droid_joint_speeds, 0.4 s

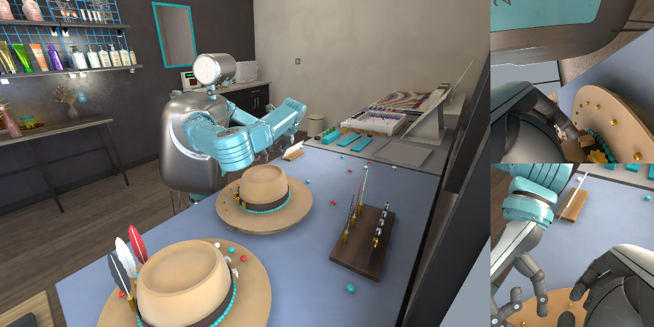R joints 116 63 -90 119 121 -77 22, 381 -185 961, -60 6 -80, 61 69 -40, 7, tips 18 31 107, 18 63 108, 6 43 74. L joints 70 7 -67 108 96 -65 -98, 325 -162 890, 13 -74 -66, 98 21 -4, 18, tips 15 -24 124, 15 -71 125, 7 -43 74. Torso joints 185. Base. Camera 339 -1007 1320, -8 90 -44, 100 6 -6

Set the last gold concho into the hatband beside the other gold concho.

[0.00, 0.05, 0.01, 0.00, -0.01, 0.01, 0.01, 0.92, 0.000, 0.000, 0.000, 0.000, 0.000, 0.000, 0.000, 0.000, 0.000, 0.02, -0.01, 0.02, 0.01, 0.01, -0.01, 0.03, 0.78, 0.000, 0.003, 0.000, 0.000, -0.003, 0.000, 0.000, 0.000, 0.000, 0.000, 0.000, 0.000, 0.000]
